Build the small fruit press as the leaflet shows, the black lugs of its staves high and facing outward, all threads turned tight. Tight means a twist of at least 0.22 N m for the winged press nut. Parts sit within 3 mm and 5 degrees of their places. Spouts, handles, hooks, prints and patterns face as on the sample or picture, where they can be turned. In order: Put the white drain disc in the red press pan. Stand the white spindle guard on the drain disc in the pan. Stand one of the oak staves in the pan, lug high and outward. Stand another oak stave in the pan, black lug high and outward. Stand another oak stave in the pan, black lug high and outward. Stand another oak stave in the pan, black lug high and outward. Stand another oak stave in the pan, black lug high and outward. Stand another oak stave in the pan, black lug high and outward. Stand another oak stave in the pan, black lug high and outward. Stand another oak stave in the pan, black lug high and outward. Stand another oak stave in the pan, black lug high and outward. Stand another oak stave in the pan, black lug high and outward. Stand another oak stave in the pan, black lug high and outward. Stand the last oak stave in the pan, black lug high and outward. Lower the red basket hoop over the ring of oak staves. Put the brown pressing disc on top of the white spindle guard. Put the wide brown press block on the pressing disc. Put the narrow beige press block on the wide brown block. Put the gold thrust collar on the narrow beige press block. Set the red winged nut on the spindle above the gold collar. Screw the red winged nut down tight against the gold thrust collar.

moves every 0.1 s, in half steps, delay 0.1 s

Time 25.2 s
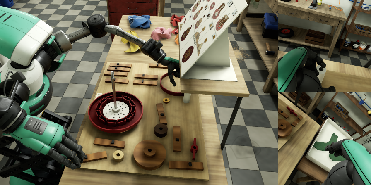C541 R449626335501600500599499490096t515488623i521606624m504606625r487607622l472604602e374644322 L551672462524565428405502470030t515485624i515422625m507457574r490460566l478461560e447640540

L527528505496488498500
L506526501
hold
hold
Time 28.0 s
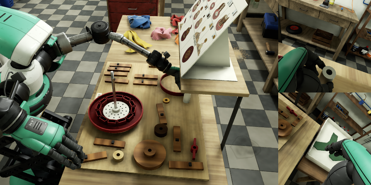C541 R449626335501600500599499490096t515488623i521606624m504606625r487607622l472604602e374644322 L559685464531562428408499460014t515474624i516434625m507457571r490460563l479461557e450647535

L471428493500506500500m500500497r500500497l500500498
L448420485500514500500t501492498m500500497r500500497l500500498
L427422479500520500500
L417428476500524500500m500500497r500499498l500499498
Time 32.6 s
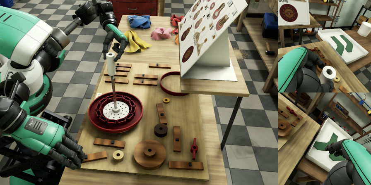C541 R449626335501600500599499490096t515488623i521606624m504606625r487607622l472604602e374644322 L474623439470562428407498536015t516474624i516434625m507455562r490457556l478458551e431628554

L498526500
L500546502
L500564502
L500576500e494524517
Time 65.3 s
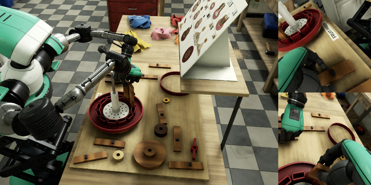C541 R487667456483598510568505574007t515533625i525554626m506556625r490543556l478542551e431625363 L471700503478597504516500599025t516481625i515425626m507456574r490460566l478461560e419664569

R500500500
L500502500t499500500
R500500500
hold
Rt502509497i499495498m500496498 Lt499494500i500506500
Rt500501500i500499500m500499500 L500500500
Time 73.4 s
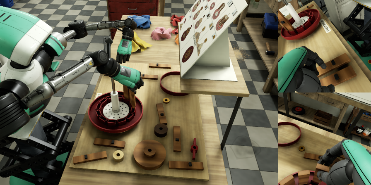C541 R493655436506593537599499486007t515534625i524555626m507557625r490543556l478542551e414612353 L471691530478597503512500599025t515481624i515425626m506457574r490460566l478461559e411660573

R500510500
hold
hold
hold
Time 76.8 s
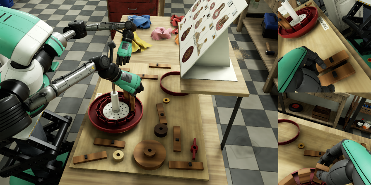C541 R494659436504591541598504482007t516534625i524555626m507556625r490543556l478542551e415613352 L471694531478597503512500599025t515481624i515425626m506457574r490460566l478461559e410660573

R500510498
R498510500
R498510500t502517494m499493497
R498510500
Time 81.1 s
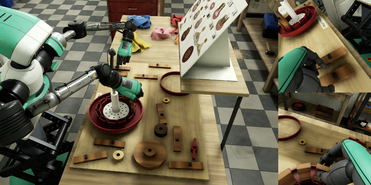C541 R494666436503591541599504484007t515533624i524555626m506556625r490543556l478542551e416616351 L472695533478597503513500599025t515481624i515425626m506457574r490460566l478461559e410661573

L500510500
L500512500
L500512500
L500512500
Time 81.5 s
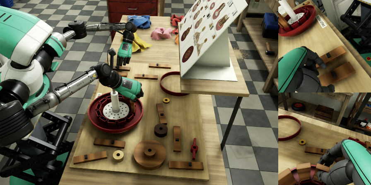C541 R494666436503591541599504484007t515533624i524555626m506556625r490543556l478542551e416616351 L472697533478597504514500599025t515481624i515425626m506457574r490460566l478461559e410661573

L500510500
L500510500
L500512500
L500512500
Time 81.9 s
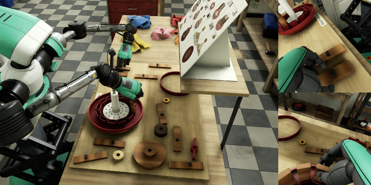C541 R494666436503591541599504484007t515533624i524555626m506556625r490543556l478542551e416616351 L472699533478597504514500599025t515481624i515425626m506457574r490460566l478461559e410661573

L500508500
hold
hold
Rt501509498i499495498m500497499 Lt500495500i500505500
Rt499500500i500499500m500499500 L500500500
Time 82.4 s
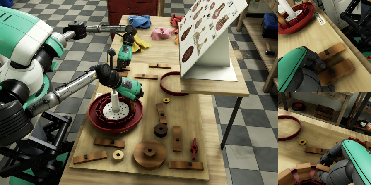C541 R494666436503591541599504484007t515533624i524555626m506556625r490543556l478542551e416616351 L472700533478597504514499599025t515481624i515425626m506457574r490460566l478461559e410662573

Rt500499500i500501500m500501500 Li500506500
Rt500499500i500502500m500502500 L500502500t500495500i500506500
R500494500t500499500i500503500m500503500 Lt500495500i500506500
R500486500t500498500i500503500m500503500 Lt500494500i500506500
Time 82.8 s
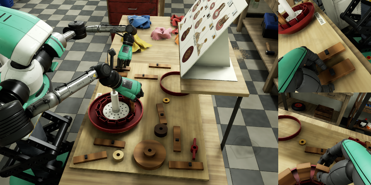C541 R494666436503591541599504484011t515531625i525557626m506558625r490543556l478542551e416616351 L472700533478597504514499599019t515478625i515430626m506457574r490460566l478461559e410662573

R500472500t500493499i499511499m500508500r500500503l501498502 Lt500494499i500507499
R502462500t500489499i499514499m500512500r500499504l501497503e492488503 Lt500499499
R505452506500496496500t500493499r500498507l500498505e493484507 Lt500491498i501511497m500500499
R509446513499492494500t500497500i500506500l500499504e497486510 Lt501483495i503519494m500500497r500500497l501500497
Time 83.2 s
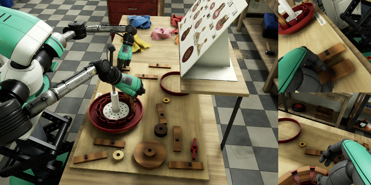C541 R494660436503591541599504484030t515523624i524568625m506568625r490542559l479539553e416615351 L472700533478597503514500599015t515475624i515432626m506457574r490460566l478461559e410662573

R519444524497484488500r500500504 Lt502476492i504525491
R526442538496476480500r500500502l501500502 L500498500t502476493m500500497r500500497
R529442545496472476500r500500502l501500502 L500480500t502477493m500500497r500500497l501499498
R525444548496470476500 L502456496498498502500t502481494i503520493m500500497l501499498
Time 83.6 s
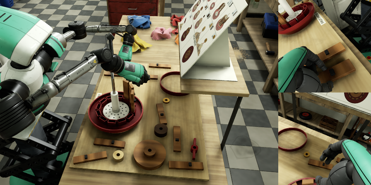C541 R498648442507591540600493498034t515522624i524572625m506571625r490541564l479539557e417613354 L472700533478597504514500599013t515473624i515434625m506456570r490460563l479461556e410662573

R511450551493470475500r500500502l500500502 L512436479491492513500t501487497i502513497m500500497r500500497l500500498
R496458555493468473500e508492519 L522430462484484524500t501490497i501511497m500500497r500500497l500500498
R478472557495468474500e501492510 L533432448479478532500t501488497i501512497m500500497l500500498
R462484556495468474500e496494502 L538436440476474537500t501490498i501512497m500500497r500499497l500499498
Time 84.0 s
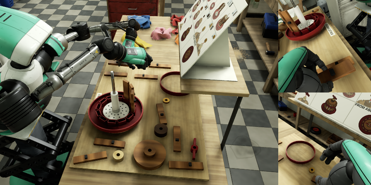C541 R500639453515592537595476521034t515522624i524572626m506571625r490541566l479539559e420612359 L475687527467594494506508599013t515474624i515434626m506456567r490460559l479460554e415663571

R452490557495468474500r500499500e496496500 L540440436476472539500t501487497i502514496m500500497l500499498
R448490558495466474500e498496502 L537442434476472539500t502484496i503516495m500499498
R450488560495466474500 L535442434474472539500t502482495i503518494r499499499l500499499
R454488559493468475500 L536444436474472539500t502479494i503520494m500499499
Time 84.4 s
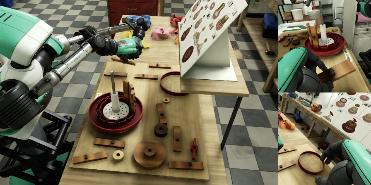C541 R490636465522590538581461543034t515522624i524572626m506571625r490540566l479539560e420611360 L482674513446579470482524595014t515474624i515434625m506456563r490459557l478459551e427666564

R460486556493468475500 L536444436474472539500t502477493i503522493r500499499e518502484
R464484556495468474500 L536444436474470539500t503476492i504522492r500498499e513504489
R469486551496470478500 L532446438476472539500i504523492e509512489
R475490545496476482500 L528452443477474535500t502477493e507524489
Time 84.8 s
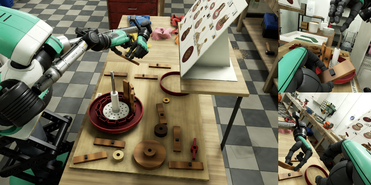C541 R483633477530587540561450562034t515522624i524572626m506571625r490540566l479539560e421610363 L489662499436554445456532584013t515473624i515434626m506455563r490457556l478458551e432667560

R487504533499484488500 L523462453481480528500e505528489
R500514520 L517472466486484520500e503526492
R503512510500498498500 L508482481493492511500t502480494i503520493e499516494
L501494494496496504500t501487497i502513496
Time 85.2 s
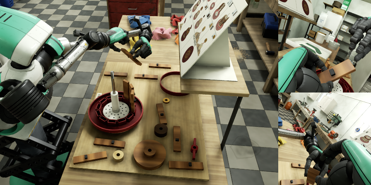C541 R481635483532585542551447568034t515522624i524572626m506571625r490540566l479539560e423611366 L493653489436534432440532573013t515473624i515434626m506455563r490457556l478458551e433671557

R498500500 Lt501489497i502511497
hold
hold
Li501511497
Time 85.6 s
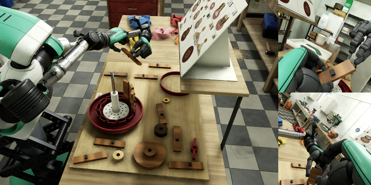C541 R481635483532585542551447568034t515522624i524572626m506571625r490540566l479539560e424611366 L493653489436533431439532572014t515474624i515434626m506455563r490457556l478458551e433672557

R502508500t500505500i500495500m500495500
R504520502502500498500
R507528505504500498500i500494500m500495500
R509530507t500504500i500494500m500495500
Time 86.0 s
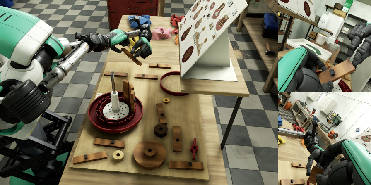C541 R481638483533584542551446568026t515526624i524567626m506567625r490540566l479539560e424611366 L493653489436533431439532572014t515474624i515434625m506455563r490457556l478458551e433672557

R509526509t500504500i500494500m500495500
R507520509i500494500m500495500e507502509
R505512508t500504500i500494500m500495500
Rt500504500i500494500m500495500
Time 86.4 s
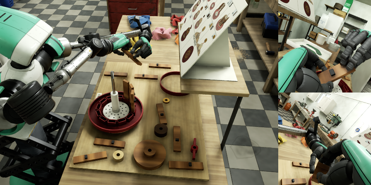C541 R483643485533584543551446567016t515530624i524560626m506561625r490540566l479539560e426613367 L493653489436533431439532572014t515474624i515434625m506455563r490457556l478458551e433672557

Rt500504500i500494500m500495500
Rt500504500m500495500
Rt500501500i499497499m500499500
Rt501507498i499496498m500498498r500500499l500500499
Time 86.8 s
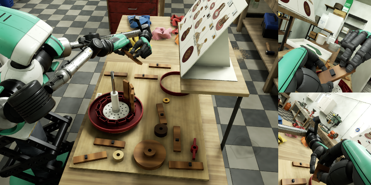C541 R484643485533584543551446567009t515532625i524556626m506557626r490540566l479539560e427613368 L493653489436533431439532572014t515474624i515434625m506455563r490457556l478458551e433672557

Rt501514495i498493497m500496497r500500497l501500498
Rt502518494i498492497m500493496l501500497
Rt502516495i498491497r500500497
Ri498490497r500500497l501501497 Lt501494499i501506499
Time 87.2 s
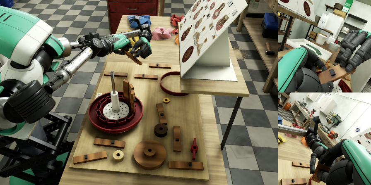C541 R484643485533584543551446567007t515534624i524556626m507557625r490540564l479539557e427613368 L493653489436533431439532572014t515474624i515434625m506455563r490457556l478458551e433672557

Rr500500497 L500498500t501500500i500501500
Rr500500497l500501498 L500496500t500501500i500499500
Rr500500497l500500498 Lt500502500i500498500e504506496
L507494509t500502500i500498500
Ri498491496r500501497l500501498 L521486526t500503500i500497500
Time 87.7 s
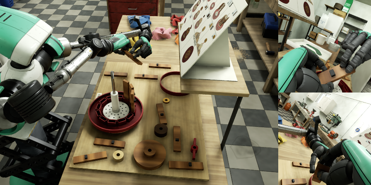C541 R483643485533584543551446567007t515534624i524555626m507556625r490540560l479540554e427613368 L493653489436533431439532572017t515476624i515432626m506455563r490457556l478458551e433673557

R500500496498498502500 L525480544505502489500t500505500i500494500m500501504r500502504l501502502
R497502488495492507500 L518488558513508472500t500503500m500501506r500501503l501503503
R496504480493488511500r499501499l500501499 L504498562520512460500t500502500m500500506r500502507l500502506
R496504476492484515500e508522485 L494506557523514451500m500500506r500500504
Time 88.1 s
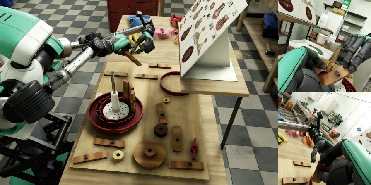C541 R483643484530585542550448569007t515534624i524555626m507557625r490541557l479541552e426613367 L498651497438541434443534575023t515480624i515427626m506456566r490458558l479460553e437669553

R495508472488480519500 L493516553525514447500m500500506r500500504l500500503
R494510466484478522500m499493497r500502499 L503524552525514447500r500500502l501500502
R494514464484474524500 L523536548525514447500r500500502
R492512465484474524500 L545548544525514447500l500500502
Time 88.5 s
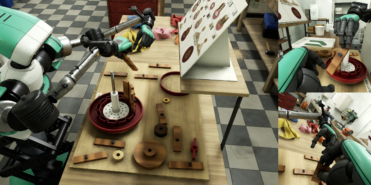C541 R482645478514592538547460579007t515534624i524555626m507556625r490542557l478542551e430621364 L498655510453571448464537585024t515480624i515425626m506456573r490458563l478461558e438664553

R492512465484474524500 L561558542525514447500r500501501
R492512465484474524500 L567562543525514447500r500501501l500500501
R492512465484474524500 L569564543527514447500r500501501
R492512465482474524500 L567564543527514447500
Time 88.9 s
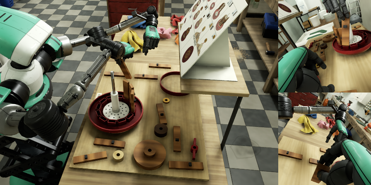C541 R479648471492596528536477590007t515534624i524555626m506556625r490543556l478542551e434629365 L510667519479592466485531594025t515481624i515425626m506456574r490459565l478461559e443659548

R492512467482474524500e515506529 L561562542526514445500
R493514469484474524500e513504531 L557560544524514445500e491506509
R493516473486478520500 L553560545525514447500e486510518
R496524476488484515500 L549556543523512449500e484522522
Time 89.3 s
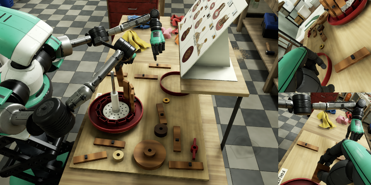C541 R477651463471595513521492597007t515534624i524555626m506556625r490543556l478542551e437631370 L524681529513598484504516599025t515481624i515425626m506456574r490460566l478461559e445657546

R496528484491490511500 L538556532520510460500e484532518
R497528492 L522554520512506477500
R498520498 L509540507505502489500
R498512498500500500500 L500520502
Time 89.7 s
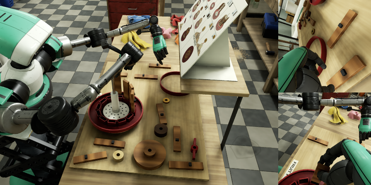C541 R476656459463593505513500599007t515534624i524555626m506556625r490543556l478542551e439634372 L534692536539592495514500599025t515481624i515425626m506456574r490460566l478461559e442662549

hold
hold
hold
R500500502 L500500500
R502504504498504498500 L498502502498502500500
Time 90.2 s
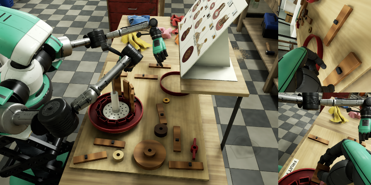C541 R476658459463593505513500599007t515534624i524555626m506556625r490543556l478542551e439634372 L534695537540591495514499599025t515481624i515425626m506456574r490460566l478461559e442664550

R503508506496506498500 L498504502
R502508504494506501500 L498506502
R500510504496504500500 L498506500
R500510502 L498504502
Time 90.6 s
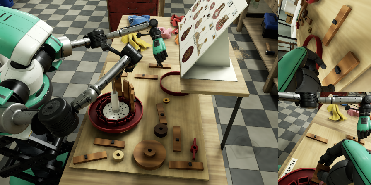C541 R477659460463593504516502599007t515534624i524555626m506556625r490543556l478542551e439634372 L534696537540591494514500599025t515481624i515425626m506456574r490460566l478461559e442664549

R500510500 L498504502
R500510500 L498506500
R500510500 L498506500
R498510500 L500506500
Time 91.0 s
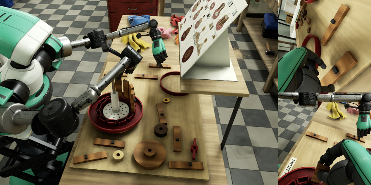C541 R477661460463593503517503598007t515534624i524555626m506556625r490543556l478542551e439635372 L533697537540591494515500599025t515481624i515425626m506456574r490460566l478461559e441665550

R498510500 L500504500
R500510500 L500506500
R500510500 L500504500
R498510500 L500506500
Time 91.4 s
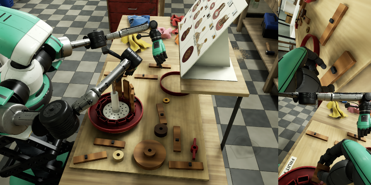C541 R477664460464593503517503598007t515534624i524555626m506556625r490543556l478542551e440636372 L533698537540592494514500599025t515481624i515425626m506456574r490460566l478461559e441665550

R498510500 L498506500
R500508500 L498506500
R500506500 L500504500
L500504500
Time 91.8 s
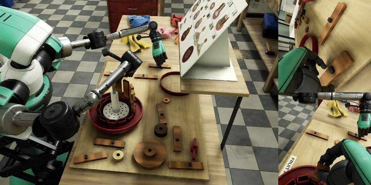C541 R477666460463593503517503598007t515534624i524555626m506556625r490543556l478542551e440637371 L533700537540591494514500599025t515481624i515425626m506456574r490460566l478461559e441666550

L498504500
R500500498
hold
Rt503516494i498492497
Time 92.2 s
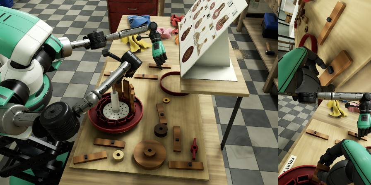C541 R477666460464593504517503598007t515534624i524555626m506556625r490543556l478542551e440637371 L533700537540591494514500599024t515481624i514425626m506456574r490460566l478461559e441666550

L500502500500502500500
Li501501499
hold
L500500500500500500500
